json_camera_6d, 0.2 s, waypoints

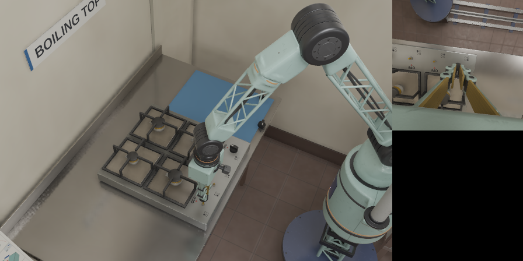R 29 238 1627, -2 62 78, -46 69 -56, 10. Camera 2376, 3 -63 -78
{"arm": {"position": [0.029, 0.238, 1.627], "rotation": [0.887, 0.374, -0.270, -0.461, 0.689, -0.560], "gripper": 0.010}}

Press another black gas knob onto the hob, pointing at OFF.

{"arm": {"position": [0.029, 0.250, 1.642], "rotation": [0.889, 0.376, -0.261, -0.456, 0.682, -0.572], "gripper": 0.000}}
